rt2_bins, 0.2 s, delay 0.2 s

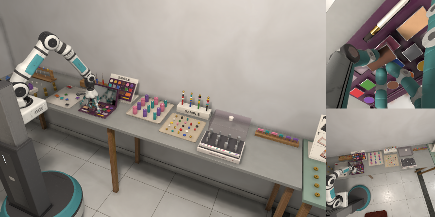R 519 -187 57, 0 1 -100, 99 -14 0, 18, tips 0 -17 146, 97 -32 142, 9 14 145, -9 14 145, -96 -31 142. Base. Camera -910 -1374 1219, 78 32 -55, 40 -92 4

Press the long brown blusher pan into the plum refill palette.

0 129 118 124 128 128 131 250 128 128 128 128 128 128 128 128 128 128 128 128 128 128 128 128 128 128
